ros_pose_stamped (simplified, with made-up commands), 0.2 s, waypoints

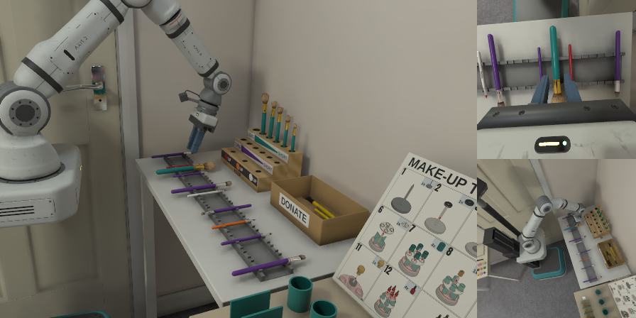R 508 171 93, -36 -4 -93, -14 99 1, 26. Camera 259 -1057 522, 29 89 -35, 95 -30 4
pose: {position: {x: 0.5081, y: 0.1710, z: 0.0927}, orientation: {x: 0.069, y: -0.981, z: 0.007, w: 0.182}}
gripper: {position: 0.0259}

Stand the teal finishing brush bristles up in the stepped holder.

pose: {position: {x: 0.4923, y: 0.1687, z: 0.0777}, orientation: {x: 0.063, y: -0.966, z: 0.018, w: 0.251}}
